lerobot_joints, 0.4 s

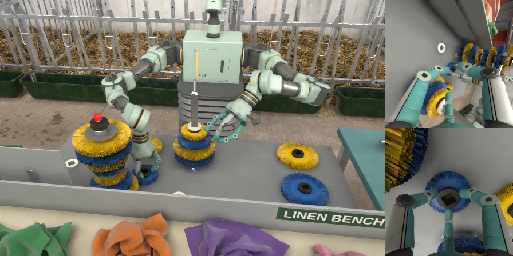R joints 82 32 -81 74 -135 113 12, 597 -223 33, 0 0 -100, -99 14 0, 47, tips 0 -33 146, 28 16 147, -26 15 147. L joints 84 36 -67 101 -123 76 15, 604 53 216, 46 -57 -68, 70 -25 67, 56, tips 0 28 146, 7 -4 147, -63 -36 147. Torso joints 198. Base. Camera 1411 49 807, -82 -9 -57, -11 99 0
{"right_j1.pos": 82.2, "right_j2.pos": 31.8, "right_j3.pos": -81.1, "right_j4.pos": 73.6, "right_j5.pos": -134.8, "right_j6.pos": 113.0, "right_j7.pos": 12.1, "right_grip.pos": 33, "right_thumb_x.pos": 0.0, "right_thumb_y.pos": -32.7, "right_thumb_z.pos": 146.4, "right_index_x.pos": 28.2, "right_index_y.pos": 16.0, "right_index_z.pos": 146.8, "right_middle_x.pos": -25.9, "right_middle_y.pos": 14.7, "right_middle_z.pos": 146.9, "left_j1.pos": 84.2, "left_j2.pos": 36.0, "left_j3.pos": -66.7, "left_j4.pos": 101.4, "left_j5.pos": -122.9, "left_j6.pos": 76.2, "left_j7.pos": 14.9, "left_grip.pos": 40, "left_thumb_x.pos": 0.0, "left_thumb_y.pos": 28.4, "left_thumb_z.pos": 146.4, "left_index_x.pos": 6.8, "left_index_y.pos": -3.6, "left_index_z.pos": 146.6, "left_middle_x.pos": -62.6, "left_middle_y.pos": -36.1, "left_middle_z.pos": 146.9, "t1.pos": 197.9, "forward.pos": 0.0, "left.pos": 0.0, "turn_left.pos": 0.0}

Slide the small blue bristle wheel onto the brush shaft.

{"right_j1.pos": 82.2, "right_j2.pos": 32.0, "right_j3.pos": -81.2, "right_j4.pos": 73.8, "right_j5.pos": -134.9, "right_j6.pos": 113.1, "right_j7.pos": 12.1, "right_grip.pos": 20, "right_thumb_x.pos": 0.0, "right_thumb_y.pos": -0.7, "right_thumb_z.pos": 132.1, "right_index_x.pos": -7.2, "right_index_y.pos": -4.4, "right_index_z.pos": 125.5, "right_middle_x.pos": 9.1, "right_middle_y.pos": -4.8, "right_middle_z.pos": 124.7, "left_j1.pos": 79.8, "left_j2.pos": 25.9, "left_j3.pos": -67.8, "left_j4.pos": 74.7, "left_j5.pos": -114.1, "left_j6.pos": 68.8, "left_j7.pos": -8.0, "left_grip.pos": 40, "left_thumb_x.pos": 0.0, "left_thumb_y.pos": 28.2, "left_thumb_z.pos": 146.4, "left_index_x.pos": 6.3, "left_index_y.pos": -3.3, "left_index_z.pos": 146.0, "left_middle_x.pos": -62.7, "left_middle_y.pos": -36.0, "left_middle_z.pos": 147.0, "t1.pos": 197.8, "forward.pos": 0.0, "left.pos": 0.0, "turn_left.pos": 0.0}
